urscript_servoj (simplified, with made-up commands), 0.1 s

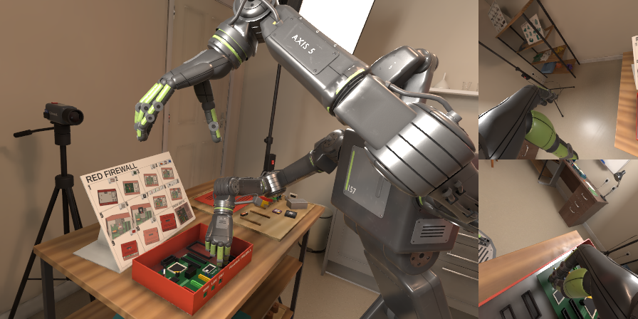R joints 29 41 -38 107 71 -73 -35, 418 -142 51, 0 -1 -100, 27 96 -1, 0, tips 13 42 124, 23 46 124, 6 52 124, -10 43 58, -22 41 52. L joints 111 23 -70 72 72 -98 45, 578 120 478, 0 0 -100, -100 0 0, 96, tips 15 12 123, 21 -106 124, 4 -106 125, -13 -107 122, -28 -104 102. Torso joints 443. Base. Camera 610 605 568, -26 -93 -25, -97 24 11
right: servoj([0.5134, 0.7232, -0.6609, 1.8715, 1.2392, -1.2691, -0.6034])
right: rq_move(255)
right: set_thumb([0.013, 0.042, 0.124])
right: set_index([0.023, 0.046, 0.124])
right: set_middle([0.006, 0.052, 0.124])
right: set_ring([-0.010, 0.043, 0.058])
right: set_little([-0.022, 0.041, 0.052])
left: servoj([1.9424, 0.4096, -1.2301, 1.2599, 1.2577, -1.7053, 0.7859])
left: rq_move(0)
left: set_thumb([0.015, 0.012, 0.123])
left: set_index([0.021, -0.106, 0.124])
left: set_middle([0.004, -0.106, 0.125])
left: set_ring([-0.013, -0.107, 0.122])
left: set_little([-0.028, -0.104, 0.102])
set_torso([0.443])
set_base([0.000, 0.000, 0.0000])

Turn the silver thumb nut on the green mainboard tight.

right: servoj([0.6781, 0.6478, -0.7537, 1.6487, 1.4875, -1.4796, -1.1335])
right: set_thumb([0.014, 0.046, 0.123])
right: set_index([0.024, 0.049, 0.125])
right: set_middle([0.005, 0.052, 0.125])
right: set_ring([-0.010, 0.041, 0.061])
right: set_little([-0.021, 0.040, 0.055])
set_base([0.000, 0.000, -0.0005])
